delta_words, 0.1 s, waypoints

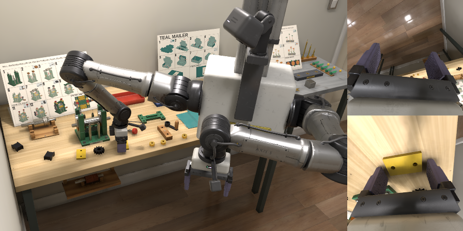R -173 1028 1338, 0 100 -1, 23 -1 -97, 82. L 137 684 727, 0 100 0, -98 0 17, 94. Base. Camera 1043, 4 54 84, 100 -7 0

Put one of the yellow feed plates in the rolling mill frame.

R down 2 cw 1 close 29 L right 0 B500500500
